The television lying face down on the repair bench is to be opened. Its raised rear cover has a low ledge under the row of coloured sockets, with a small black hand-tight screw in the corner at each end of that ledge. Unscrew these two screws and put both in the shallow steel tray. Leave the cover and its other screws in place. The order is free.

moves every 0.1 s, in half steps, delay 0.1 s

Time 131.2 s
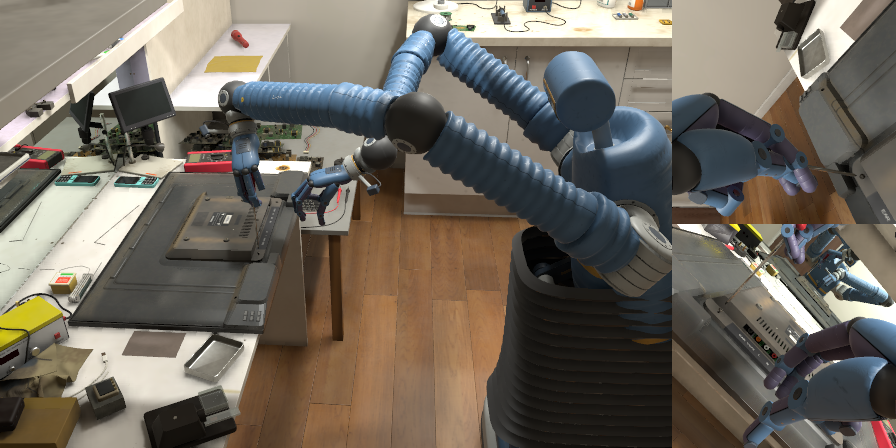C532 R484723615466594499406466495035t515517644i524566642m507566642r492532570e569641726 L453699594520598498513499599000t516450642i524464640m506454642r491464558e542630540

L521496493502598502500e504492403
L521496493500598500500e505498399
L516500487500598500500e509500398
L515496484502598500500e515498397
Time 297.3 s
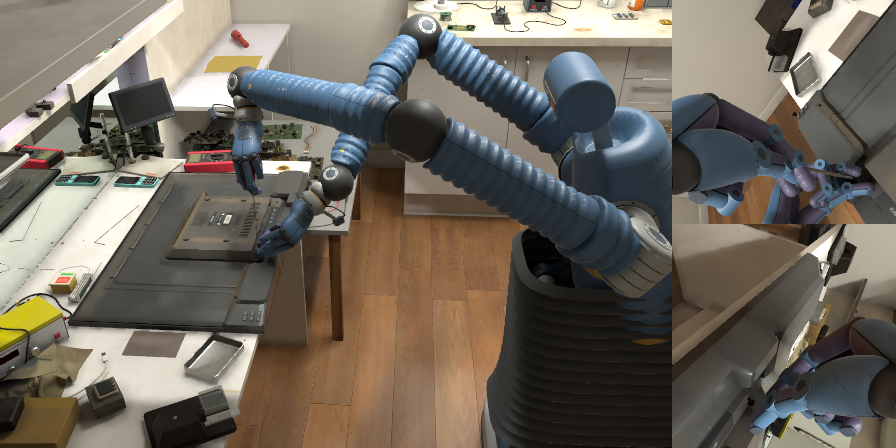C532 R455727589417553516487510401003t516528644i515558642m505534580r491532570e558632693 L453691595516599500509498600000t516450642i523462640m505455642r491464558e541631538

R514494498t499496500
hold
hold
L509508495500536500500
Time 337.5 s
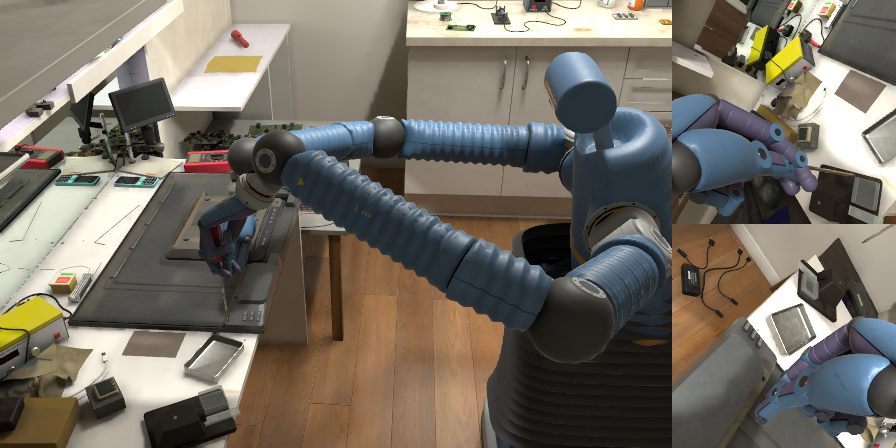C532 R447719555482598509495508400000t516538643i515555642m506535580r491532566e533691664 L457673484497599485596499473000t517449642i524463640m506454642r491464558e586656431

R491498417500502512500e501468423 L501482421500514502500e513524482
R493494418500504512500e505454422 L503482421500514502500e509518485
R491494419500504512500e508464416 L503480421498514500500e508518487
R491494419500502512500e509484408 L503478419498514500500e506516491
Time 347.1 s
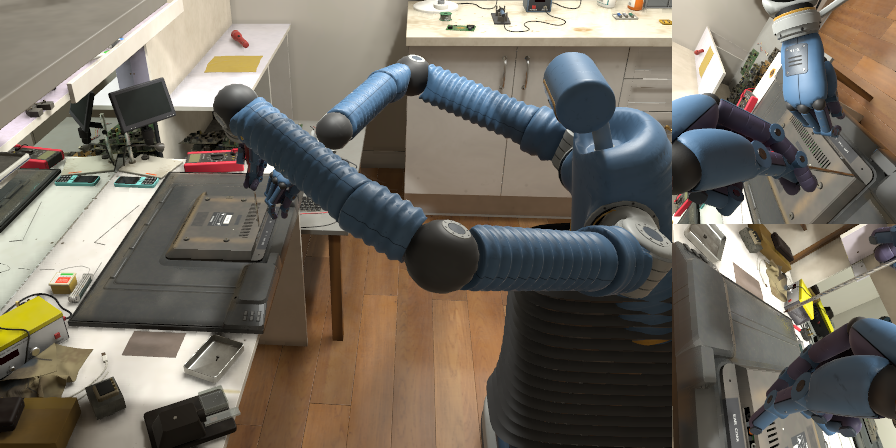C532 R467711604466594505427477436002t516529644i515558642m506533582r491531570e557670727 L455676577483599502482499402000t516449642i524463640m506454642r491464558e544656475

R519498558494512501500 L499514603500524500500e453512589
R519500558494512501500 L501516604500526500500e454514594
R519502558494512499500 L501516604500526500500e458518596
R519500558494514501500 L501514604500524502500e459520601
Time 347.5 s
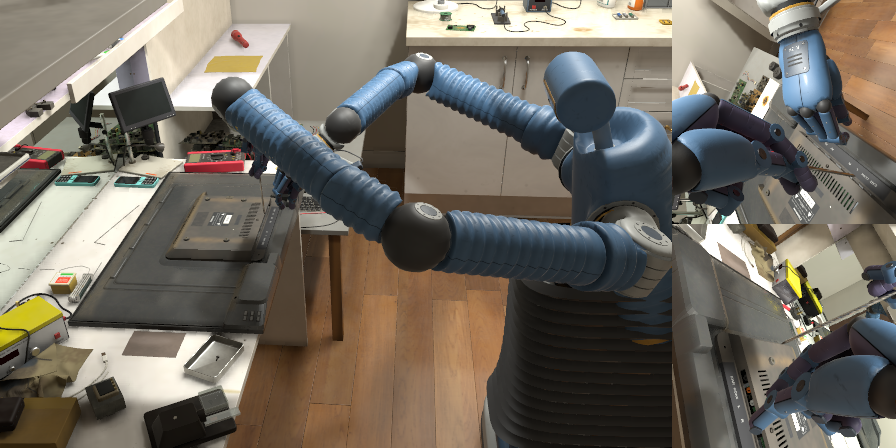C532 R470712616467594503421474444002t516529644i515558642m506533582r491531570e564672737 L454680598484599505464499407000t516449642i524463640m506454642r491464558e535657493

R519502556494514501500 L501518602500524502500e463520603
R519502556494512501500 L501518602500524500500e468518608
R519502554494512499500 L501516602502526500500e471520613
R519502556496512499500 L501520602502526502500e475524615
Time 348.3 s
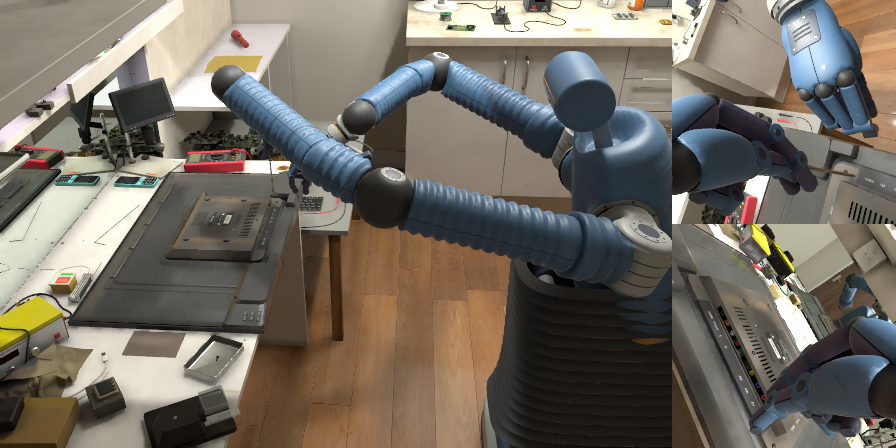C532 R477715640466594501413469462002t516529644i515558642m506533582r491531570e579678754 L453690642487599510434499425000t516449642i524463640m506454642r491464558e526663538

R517506554496512499500 L502520559e499524593
R519506554496514501500 L503520519e496520538
R520506552496514501500 L501516494502500500500
R520508552494512499500 L501512492
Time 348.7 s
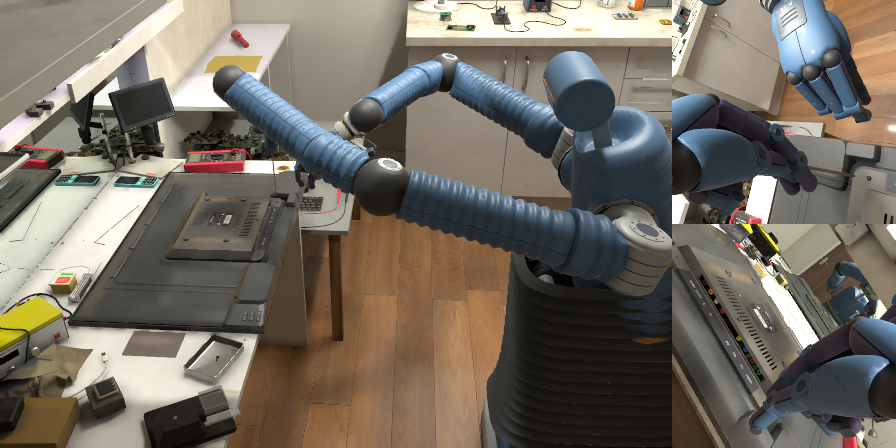C532 R481717651466594501410468472002t516529644i515558642m506533582r491531570e587681761 L453695650487599511429498429000t516449642i524463640m506454642r491464558e526666546

R517508556494512499500 L502506498
R519508556494514501500
R519508556494514501500
R519508554494512501500e544514528 L503496496
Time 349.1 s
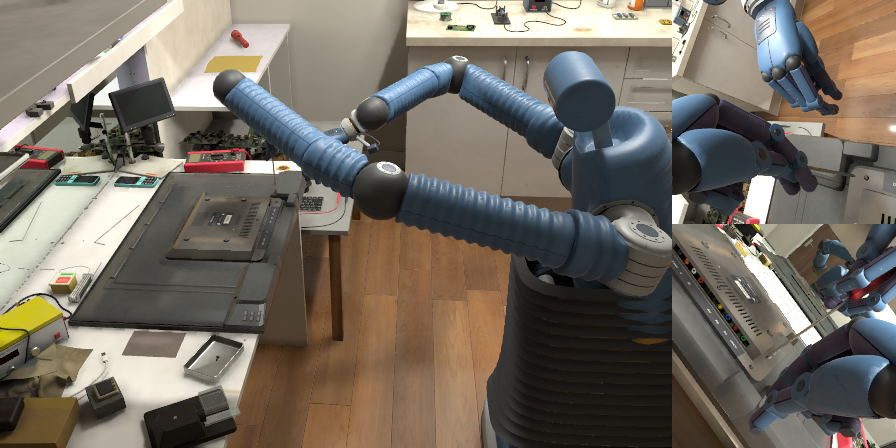C532 R484720663466594499408466482002t516529644i515558642m506533582r491531570e596685768 L453696650487599511429499429000t516449642i524463640m506454642r491464558e526667546

R517508554496512501500
R517508554496514499500
R519508554494514499500
R520508552494512501500
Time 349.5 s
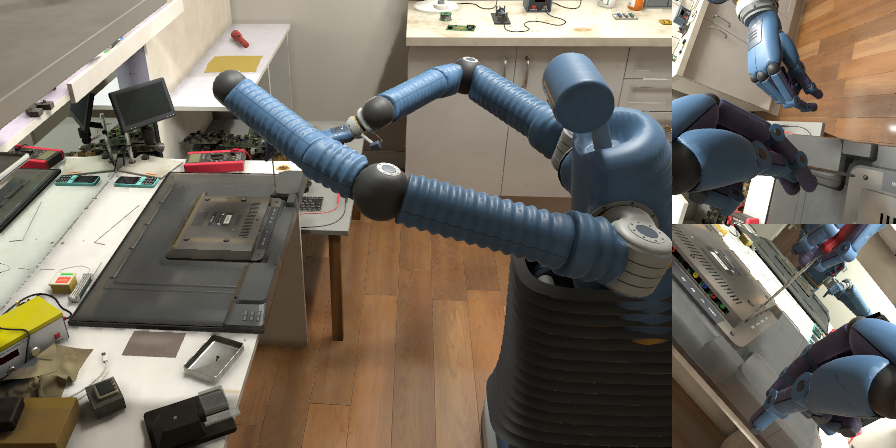C532 R488722675466594498406466492002t516529644i515558642m506533582r491531570e606688774 L453696650487599511429499429000t516449642i524463640m506454642r491464558e526667546

R513506533
R504500511500502500500
hold
R501496496
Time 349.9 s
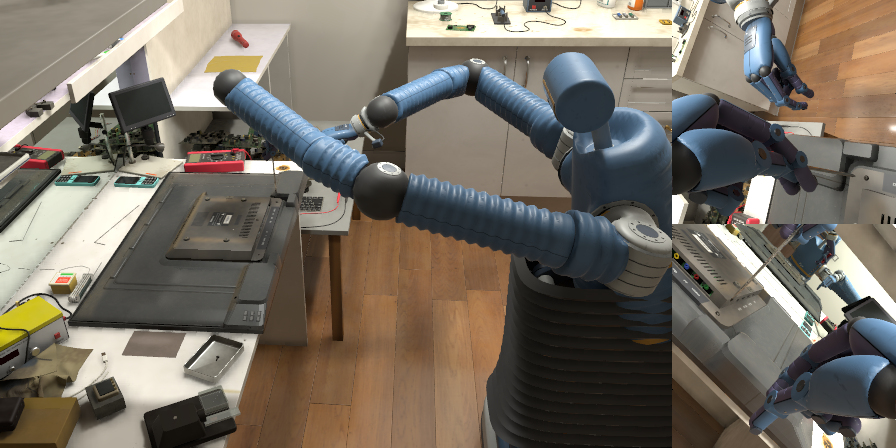C532 R489723679465594498406465495002t516529644i515558642m506533582r491531570e609690776 L453696650487599511429499429000t516449642i524463640m506454642r491464558e526667546

L503496496
hold
hold
R501496496 L503498494
R501496494 L503498492
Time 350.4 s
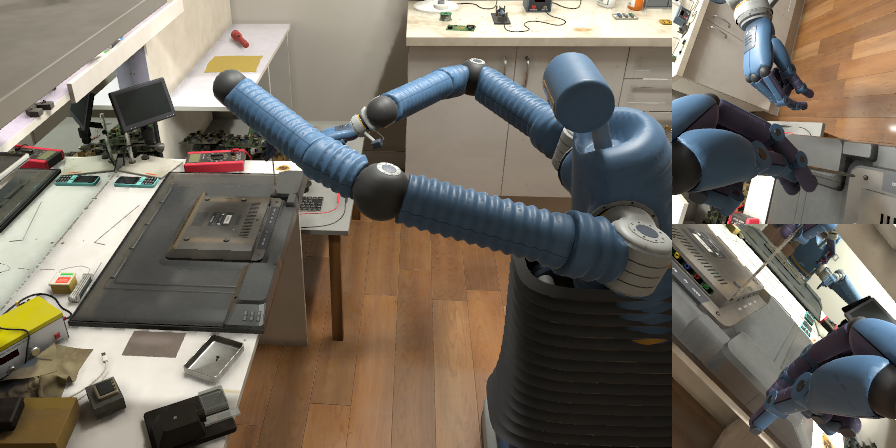C532 R489723679465594498406465495002t516529644i515558642m506533582r491531570e609690776 L453696649487599511429499429000t516449642i524463640m506454642r491464558e526667546

R501496494
L503496494
L503496496
hold
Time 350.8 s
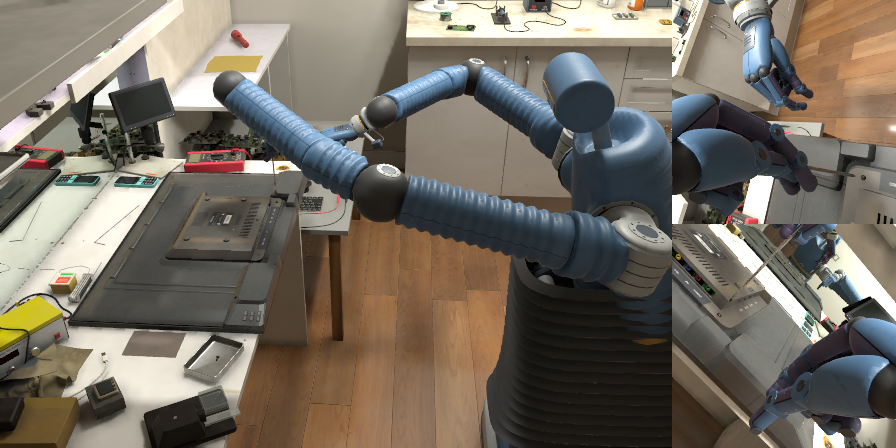C532 R489723678465594498406465495002t516529644i515558642m506533582r491531570e609690775 L453696649487599511429499429000t516449642i524463640m506454642r491464558e526668545

hold
L502506500500518500500
L499522504500546500500e507526590
L501524506500548500500e508522599
L504510503500528500500
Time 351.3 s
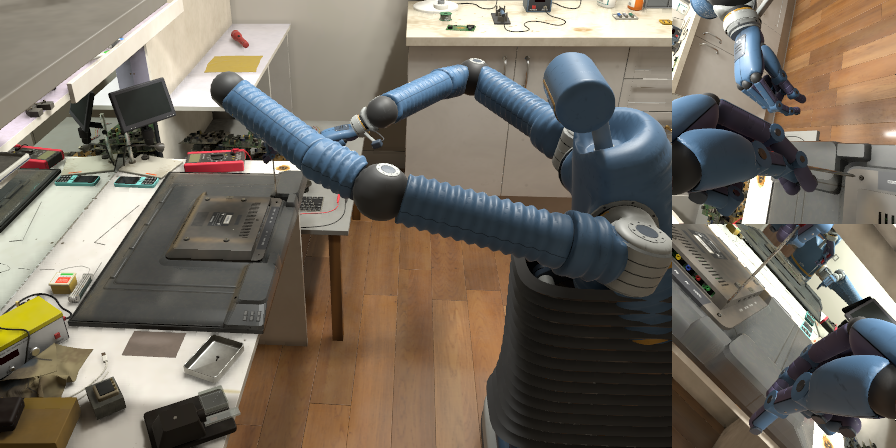C532 R489723678465594498406465495002t516529644i515558642m506533582r491531570e609689775 L453699650490599513417499445000t516449642i524463640m506454642r491464558e526670555

R503498496
hold
L503494496
hold
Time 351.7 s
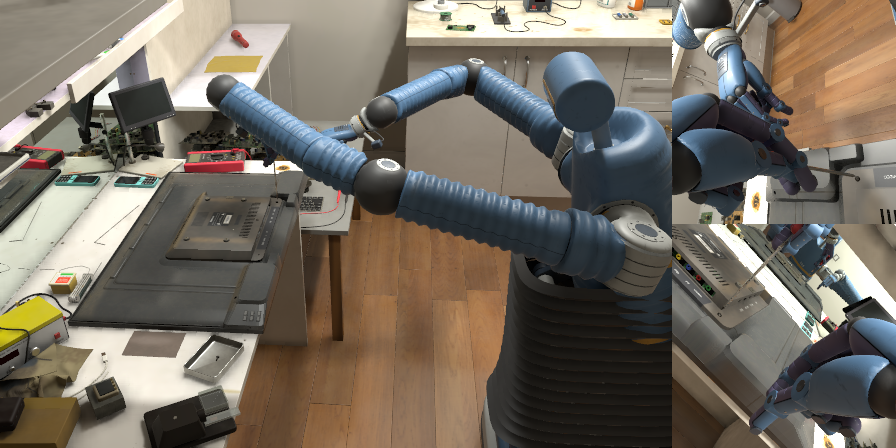C532 R489723678465594498406465495002t516529644i515558642m506533582r491531570e609689775 L453700650491599514413499451000t516449642i524463640m506454642r491464558e526670556

hold
hold
hold
L503496496
L502498498502498502500
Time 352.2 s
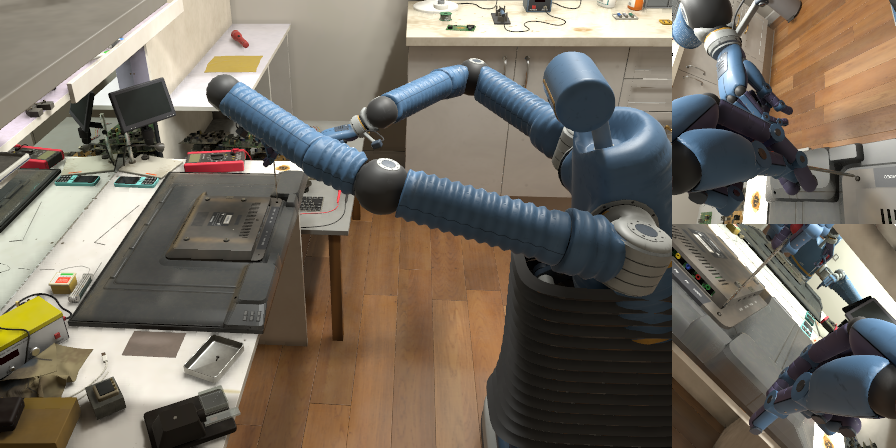C532 R489723678465594498406465495002t516529644i515558642m506533582r491531570e609689775 L453700650491599514413499451000t516449642i524463640m506454642r491464558e526670557

hold
hold
hold
hold
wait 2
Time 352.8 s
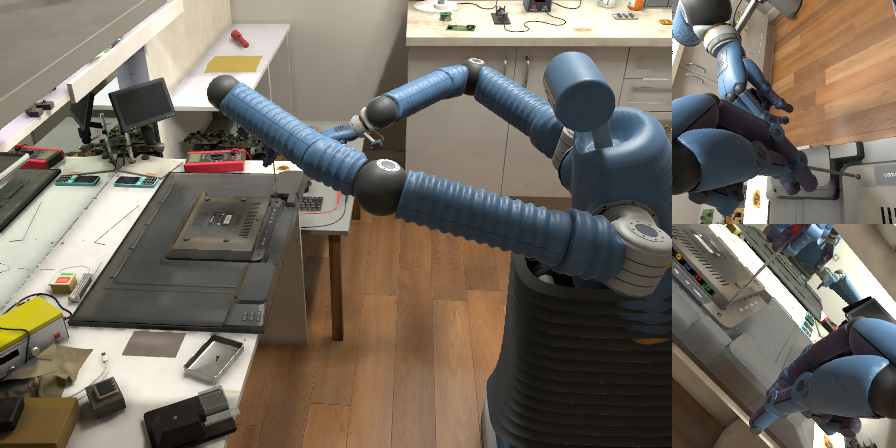C532 R489723678465594498406465495002t516529644i515558642m506533582r491531570e609689775 L453701650490598514413498450000t516449642i524463640m506454642r491464558e526670556

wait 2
L504498499
L504500501
L502502498
L502502498
L503502496
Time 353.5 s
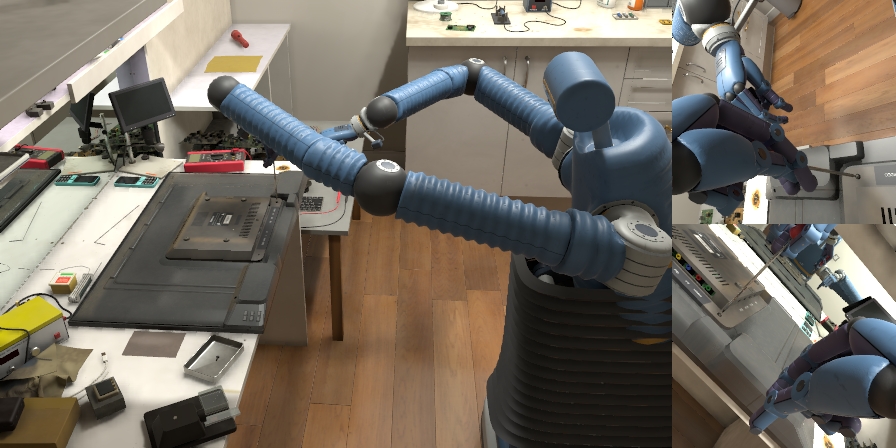C532 R489723678465594498406465495002t516529644i515558642m506533582r491531570e609689775 L453702651490598514413498450000t516449642i524463640m506454642r491464558e526671556

L505502497
L505500495500490500500
L505500495500476500500
L508498491500464500500
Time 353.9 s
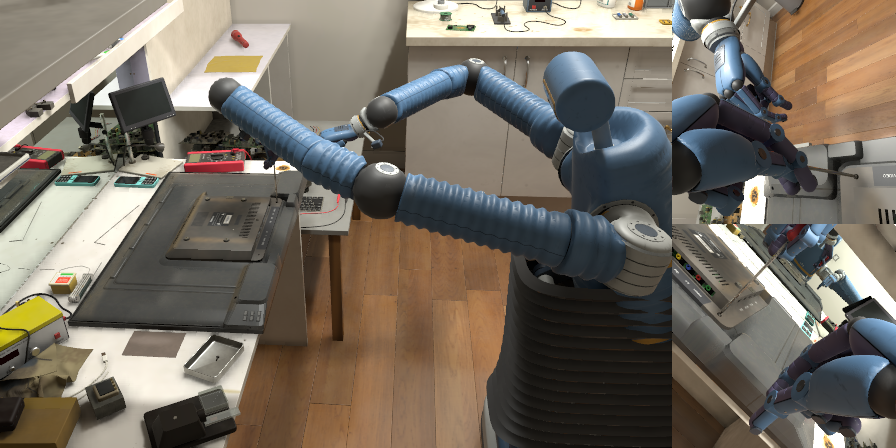C532 R489723678465594498406465495002t516529644i515558642m506533582r491531570e609689775 L453702650489598513418498443000t516449642i524463640m506454642r491464558e525671551

L510498489502456500500e492498438
L512498490502448500500e495492430
L512498492502448500500e498488439
L509498495502466500500
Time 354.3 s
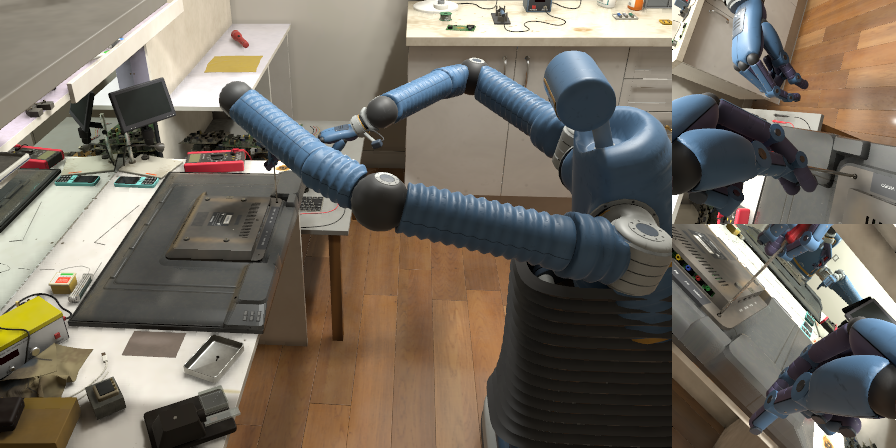C532 R489723678465594498406465495002t516529644i515558642m506533582r491531570e609689775 L455703649484598509442498419000t516449642i524463640m506454642r491464558e525668535

hold
R500494500
hold
hold
L505506497500478500500
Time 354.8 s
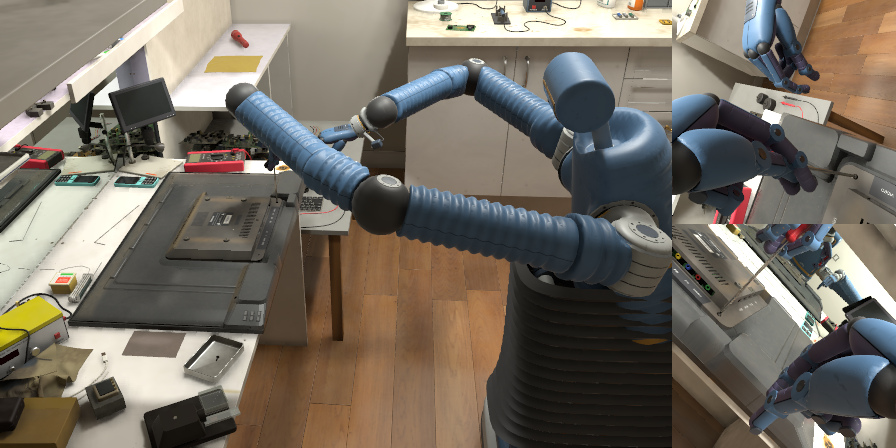C532 R489723679465594498406465495002t516529644i515558642m506533582r491531570e609690776 L455703648484598508446498416000t516449642i524463640m506454642r491464558e525668533

L509512495500456500500
L512518492500446500500e507478457
R501498496 L511524494500446500500e510472463
L511524496500446500500t502476491m499520490e512464474
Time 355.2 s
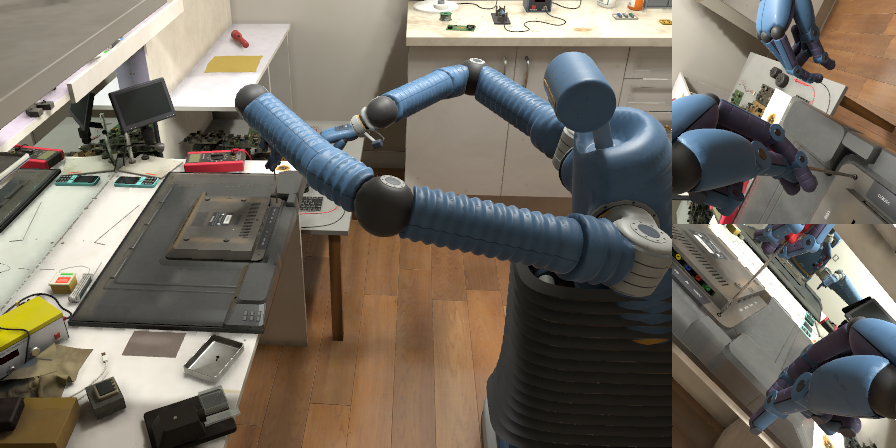C532 R489723678465594498406465495002t516529644i515558642m506533582r491531570e609689775 L456703648482598504473499404000t516449642i524464639m506454642r491464558e527661524

L510524500498446498500e516458487
R500496500 L510524500498446498500e521446497
L510524500498446500500
L512522500496444499500
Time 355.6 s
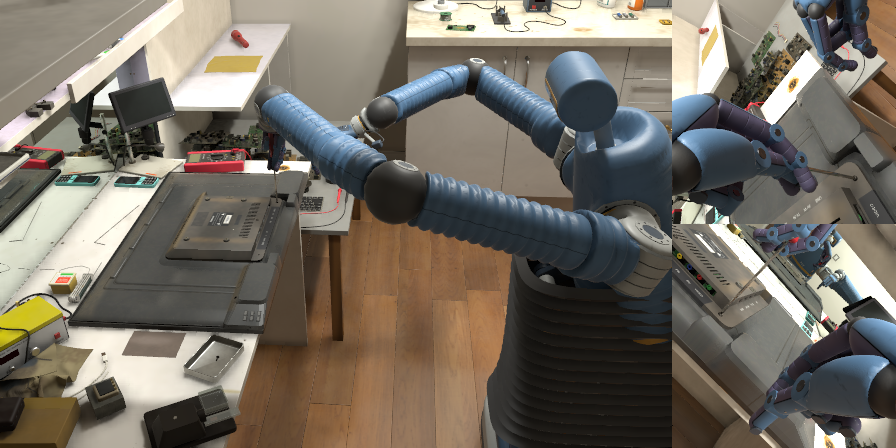C532 R489723678465594498406465495002t516529644i515558642m506533582r491531570e609690775 L458703648482598499510501401000t516450642i524464639m505454642r491464558e533649520

L510522502496444497500e533428536
L510522502496444497500e531434544
L510522502496444499500e525450547
L510524504496444499500e518466548
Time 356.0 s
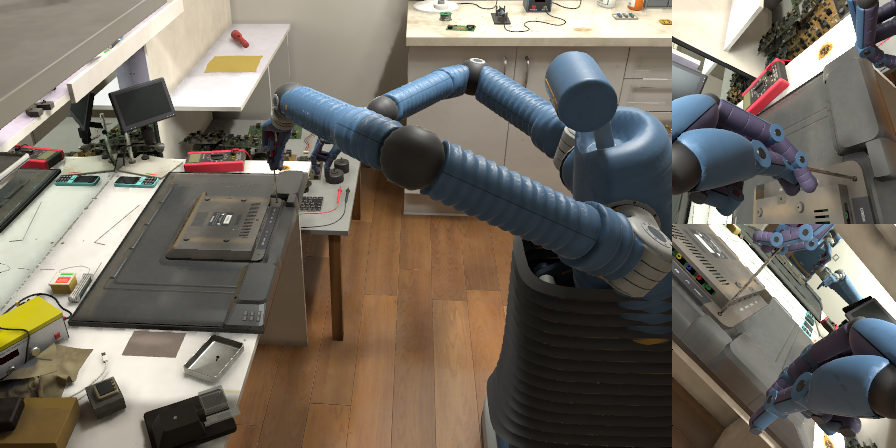C532 R489723678465594498406465495002t516529644i515558642m506533582r491531570e609690775 L461703648484598492547501412000t516449642i524464639m505454642r491464558e540634526

R498496498 L508524503496446497500e508484548
L508524503496446497500e498502546
L507524505496444497500e489518545
L507524507496444497500e488520551
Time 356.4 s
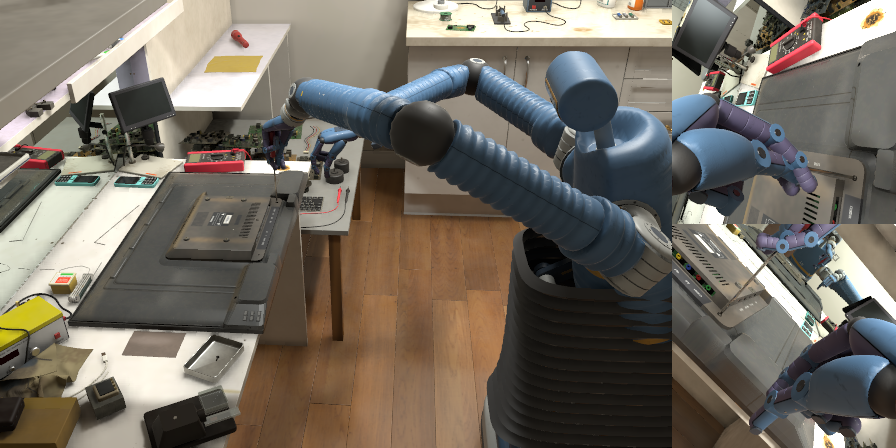C532 R489723678465594498406465495002t516529644i515558642m506533582r491531570e608690775 L462703649488599488576501435000t516449642i524464639m505454642r491464558e542630532

L507524507496446497500
L507524507497446495500e499506567
R502496498 L505524507497446495500e491522565
Rt499497499 L503524507497444495500e489528567
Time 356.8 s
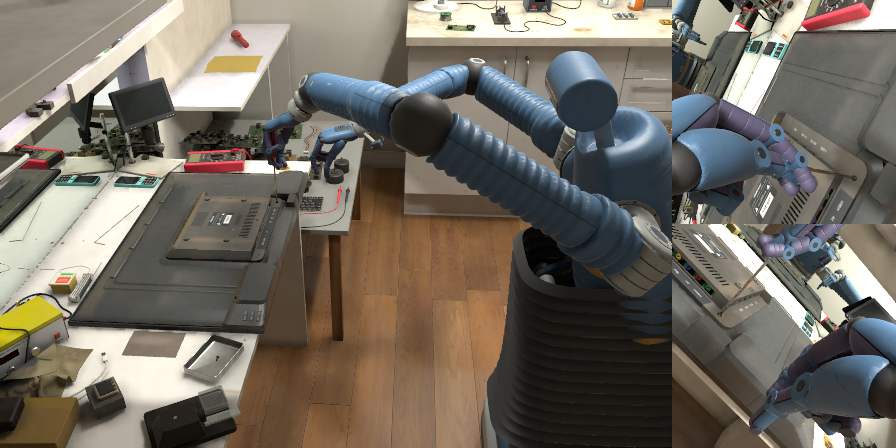C532 R489723678465594498406465495002t516529644i515558642m506533582r491531570e609689775 L463703651494599485595501469000t516449642i524464639m505454642r491464558e542629542

L503524507497444495500e496522572
L503524509499446496500e494526574
L501522508499442496500e481550568
L496518512499424496500e461594577
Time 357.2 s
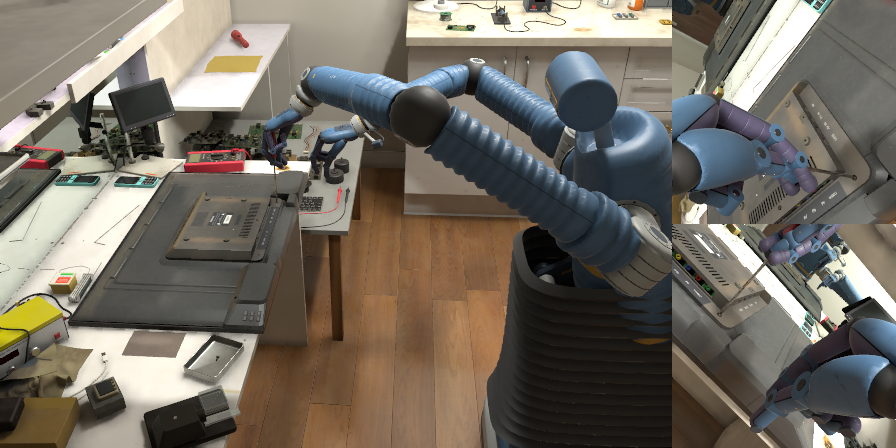C532 R489723678465594498406465495001t517530644i515558642m506533582r491531570e608690775 L464703653500599484600501507000t516449642i524464639m505454642r491464558e542632554

L493510515499406494500e452630593
L491504515501394494500e457648612
L490500511501394496500e486622623
L493502505499414496500e518564621
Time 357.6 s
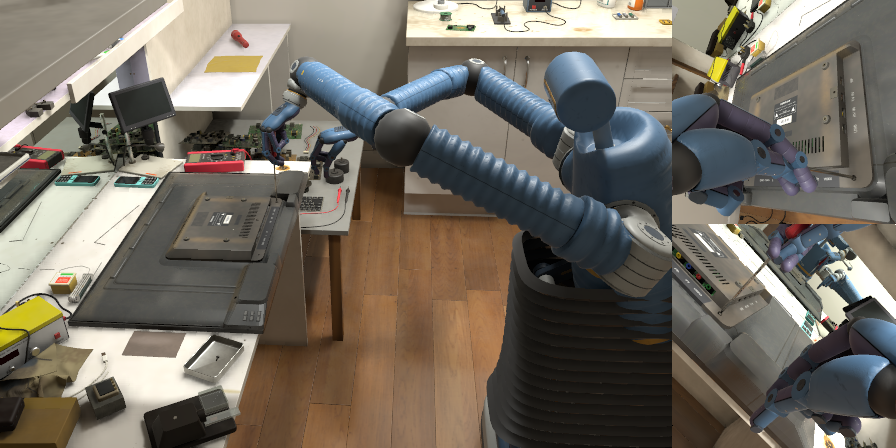C532 R489723678466594498406466495001t517530644i515558642m506533582r491531570e608689775 L462703657511599489574499567000t516449642i524464639m505454642r491464558e535655572

Rt498496500m500501499 L498502502500442498500e532514601
L502500500500470500500
L502500498500488498500
hold
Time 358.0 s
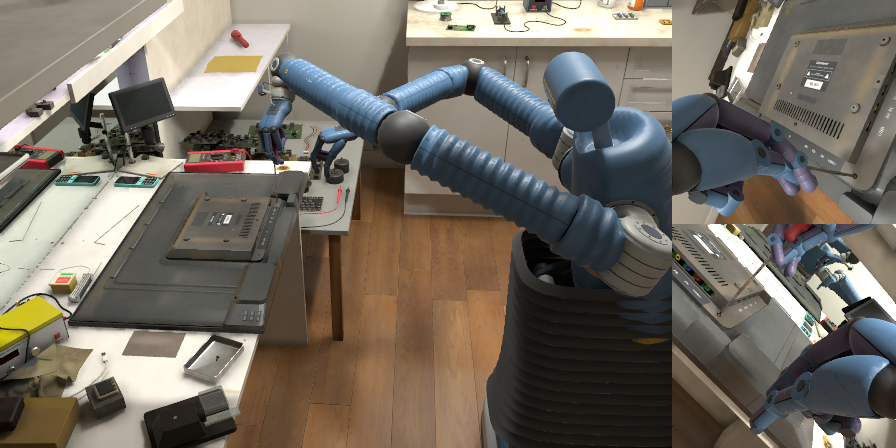C532 R489723678465594498406465495002t516529644i515558642m506534581r491531570e608690775 L461703658515599493546499589000t516449642i524464640m505454642r491464558e540655583

hold
hold
L505494497
L505488497e509506522
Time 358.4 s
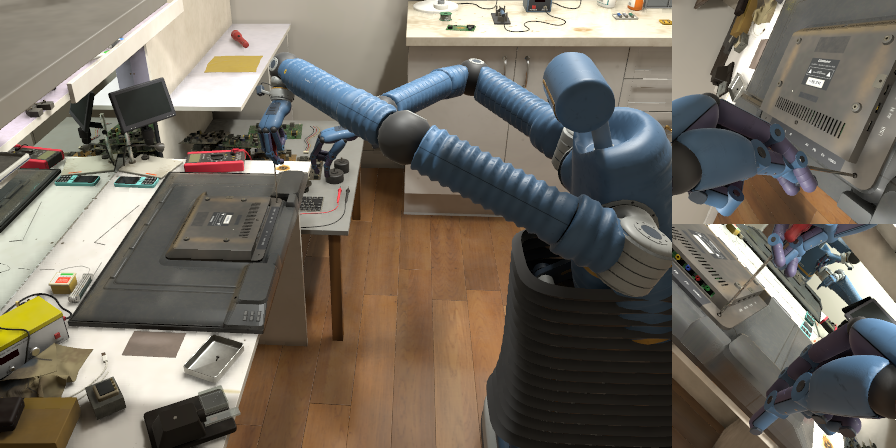C532 R489723678465594498406465495002t516528644i515558642m506534581r491531570e609690775 L461703658515599493545499589000t516449642i524463640m505454642r491464558e540655584

L503482496e512504524
L505480497500506500500
Rm500501500 L509492493500540500500e480506460
L514496488500576500500e455516403
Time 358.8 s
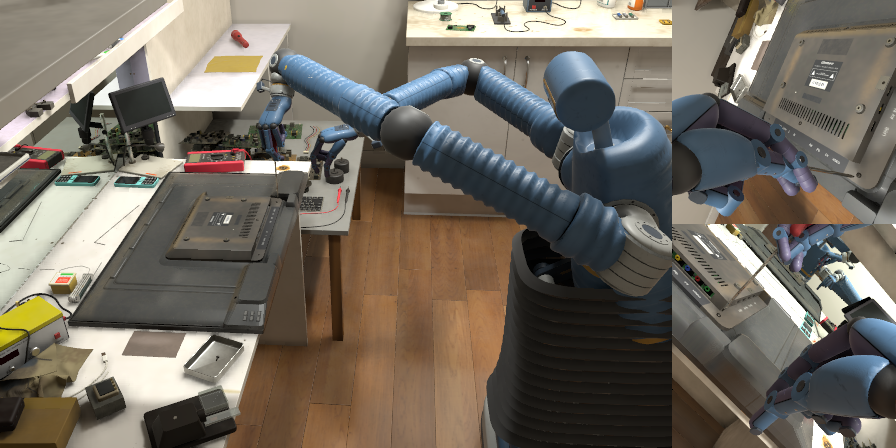C532 R489723678465594498406465495002t516528644i515558642m506534581r491531570e608689775 L461700658515599492549499587000t516449642i524463640m505454642r491464558e539652580

L513496480502598500500e451512378
Rt499498499 L513498480502604500500e463504382
L513494482500606500500e477496383
Rt499497499 L512494480500606500500e479506385
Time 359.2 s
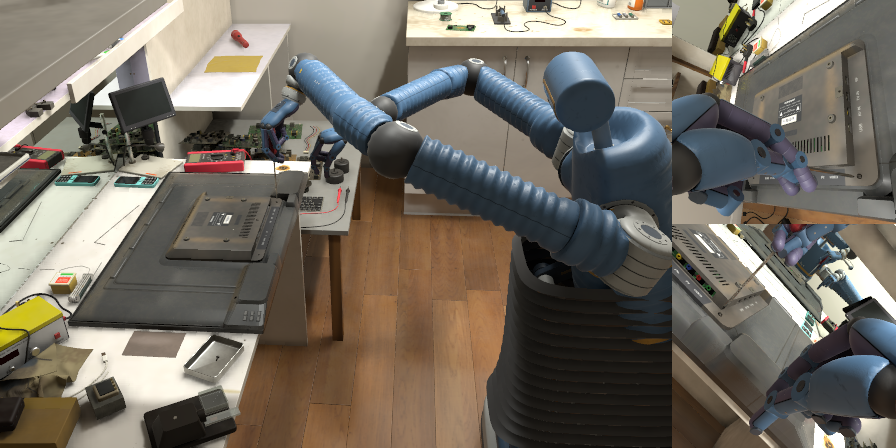C532 R489723678465594498406465495001t516530644i515558642m506534582r491531570e609689775 L463700654507598484593499536000t516449642i524463640m505454642r491464558e532651553

L506500479500606498500e478524387
L500500476502606498500e477538395
L496498477502606498500e478556401
L491500478502606498500e477570419
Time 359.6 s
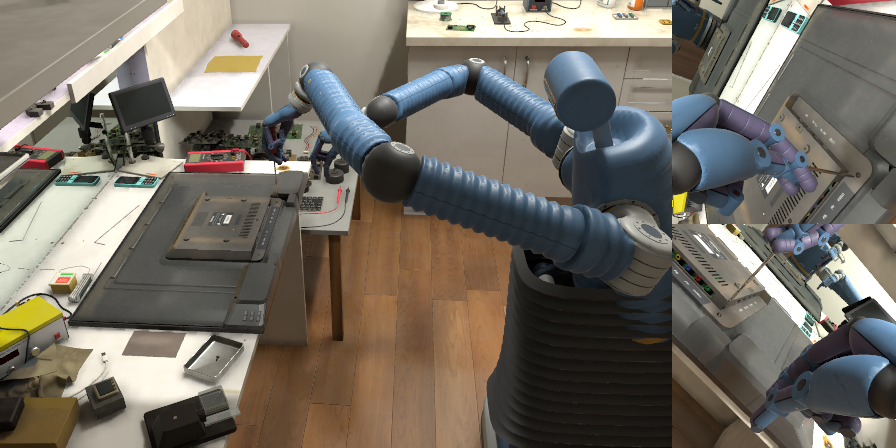C532 R489723678465594498406465495000t516530644i515558642m506534582r491531570e609689775 L463700651494598483592499461000t516449642i524463640m505454642r491464558e529657530

L489498482502600498500e480574440
L487498484502596500500e480580460
Rt499496500 L486500488502592498500e480580485
L485498491502590498500
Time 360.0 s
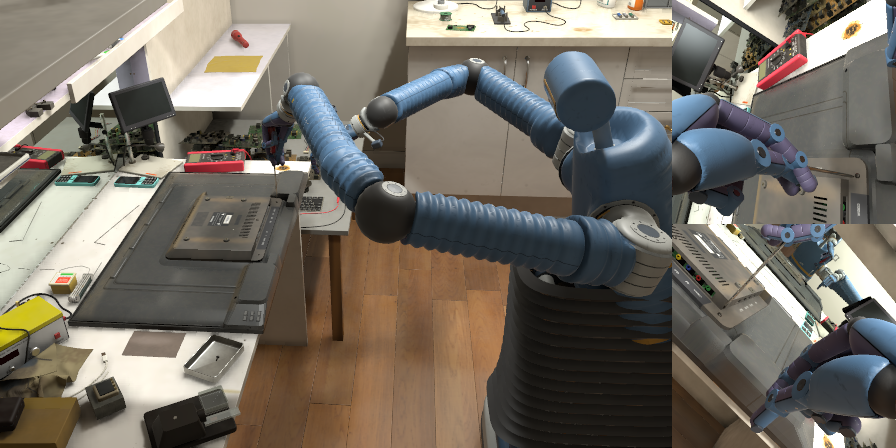C532 R489723678465594498406465495001t516530644i515558642m506534582r491531570e609689775 L460700648484598490544498410000t516449642i524463640m505454642r491464558e525670520

L483500493500588498500e485564528
L483498495500592498500e487550553
L484494499500596500500
L483500503500600500500
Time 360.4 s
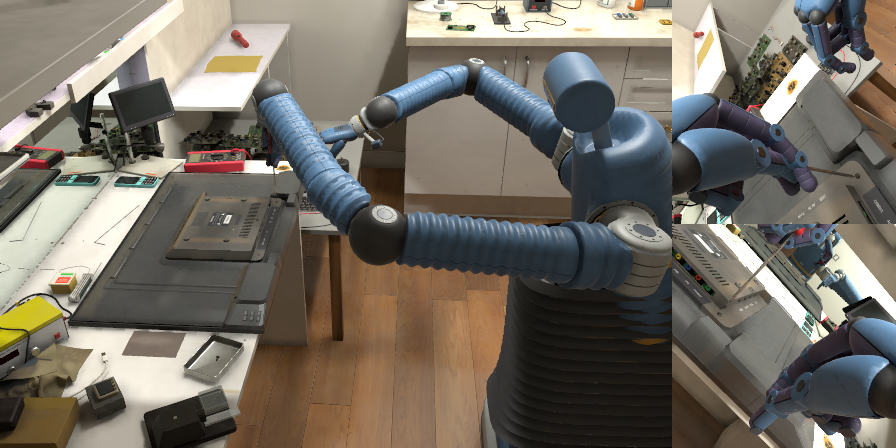C532 R489723678465594498406465495002t516529644i515558642m506534582r491531570e609689775 L457699647482598502481498402000t516449642i524463640m505454642r491464558e522681527

L483502507500602500500
L486500510498598500500e513492652
L490498511498590500500e528464661
L497494508498568500500e533456641
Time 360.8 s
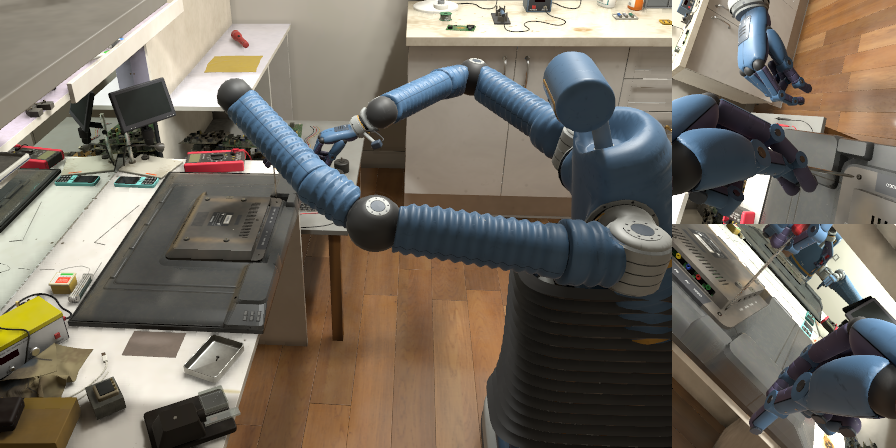C532 R489723678466594498406465495002t516529644i515558642m506534582r491531570e609689775 L453700650488598514422499438000t516449642i524463640m505454643r491464558e524680553

L500494502498534502500
hold
hold
R500496498 L505498497
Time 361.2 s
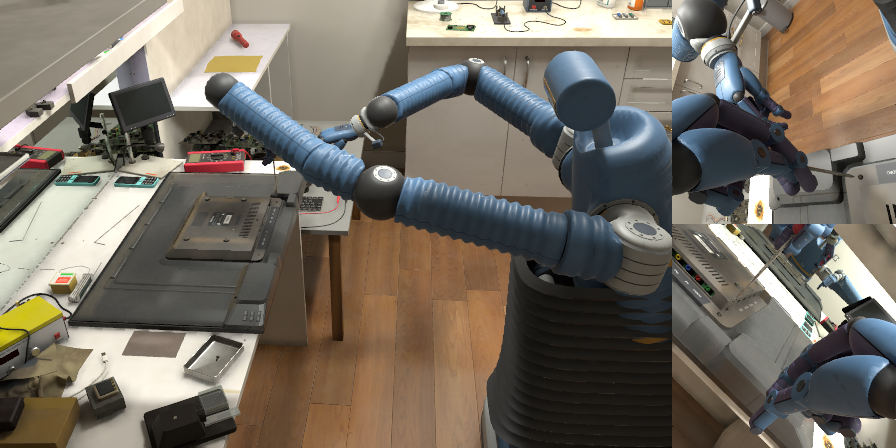C532 R489723678465594498406465495002t516529644i515558642m506534582r491531570e609689775 L453700651491598516410499457000t516449642i524463640m505454643r491464558e526677561

hold
L504496499
Rm501501499
hold
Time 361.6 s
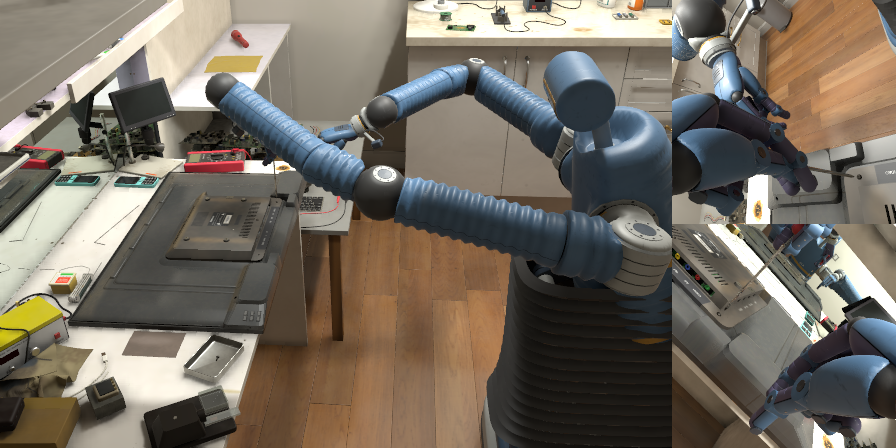C532 R489723679465594498406465495002t516529644i515558642m506534582r491531570e609689775 L453700651491598515410498457000t516449642i524463640m505454643r491464558e526677562

Rm500501499
hold
R502496498m500501500
Rt499497499
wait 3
L505502495
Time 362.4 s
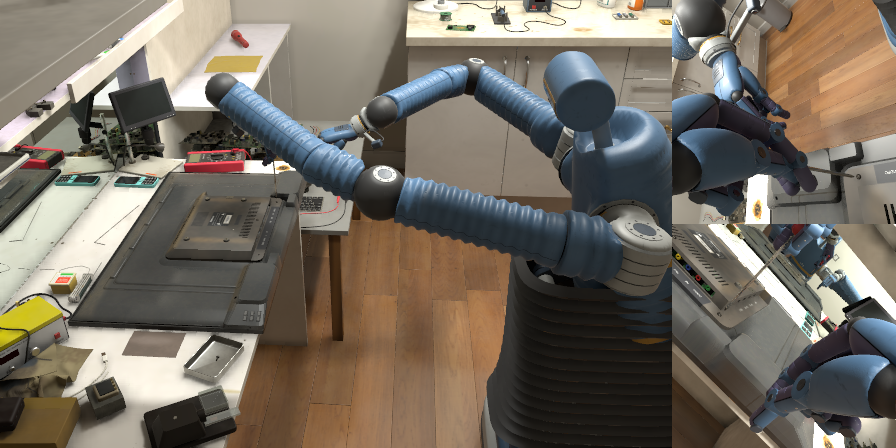C532 R489723678465594498406465495001t517530644i515557642m506534582r491531570e609689775 L453700651491598515410498457000t516449642i524463640m505454643r491464558e526677561

L505504495e502502512
L503504494e504498513
L503500496e506494515
L503502496t501476492m499520489e506498515
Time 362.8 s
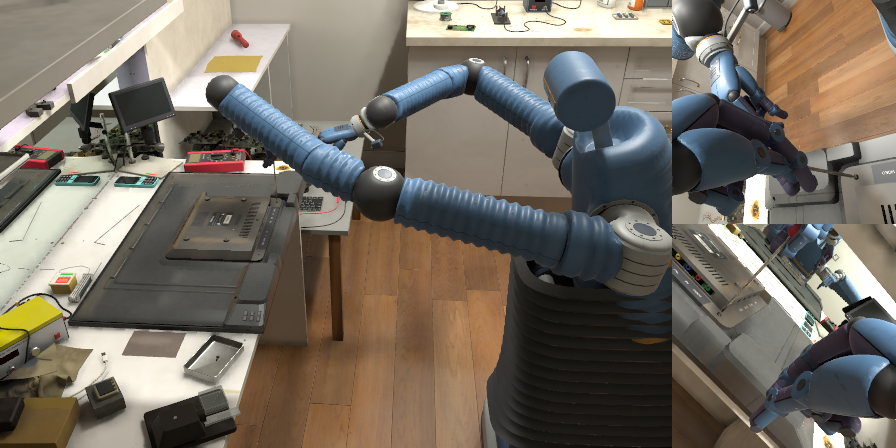C532 R489723678465594498406465495001t517530644i515557642m506534582r491531570e609689775 L453702650491598515410498457000t516449642i524463640m505454643r491464558e526676560

L503502496e506500515
L505500495500488500500
L507500493500476498500
L508498489502464498500
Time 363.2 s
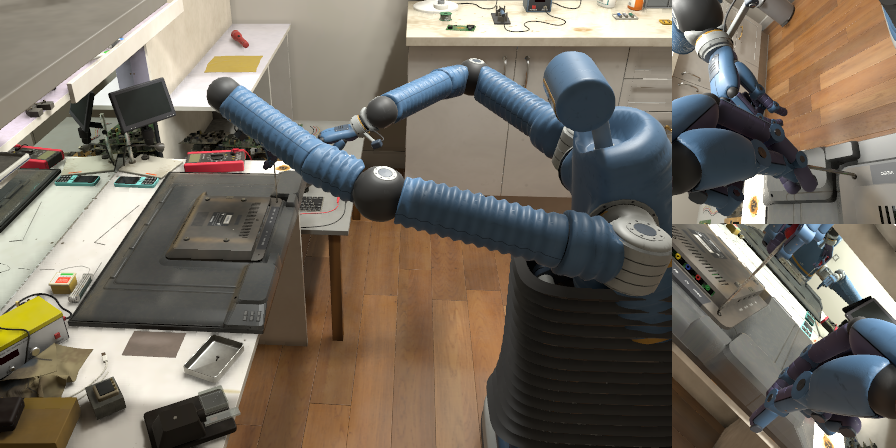C532 R489723678465594498406465495001t517530644i515557642m506534582r491531570e609689775 L453702650490598514413498450000t517449642i524463640m506453643r491464558e525675555

L510498489502456500500
L512498490502448500500e490500427
L513498492502448500500
L509496493502466500500
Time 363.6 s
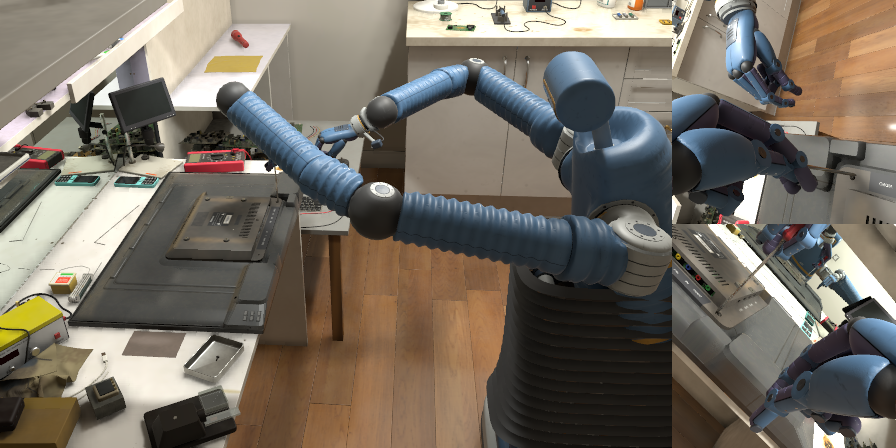C532 R489723678465594498406465495001t517530644i515557642m506534582r491531570e609689775 L455703648485598510436498424000t517449642i524463640m506453643r491464558e523675538

hold
hold
L500496498
hold
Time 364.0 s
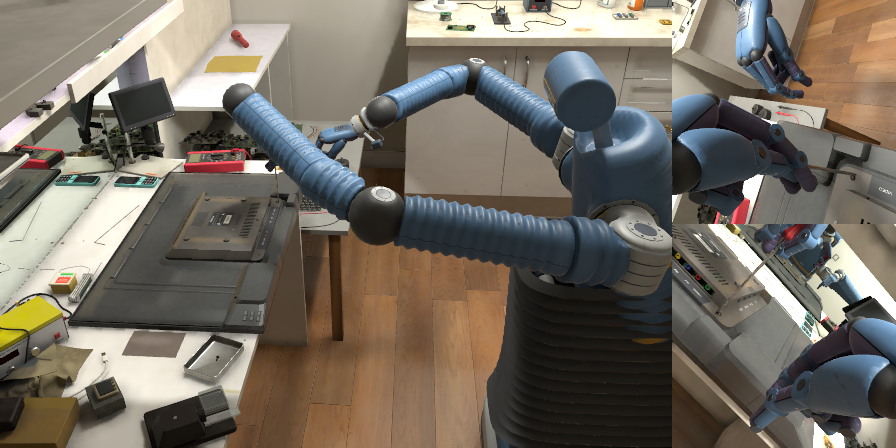C532 R489723679466594498406465495001t517530644i515557642m506534582r491531570e609689775 L455703648485598510440499420000t517449642i524463640m506453643r491464558e523675535

L502494498500500500500
R502496498 L502488498
L500482498498500500500
L500480498
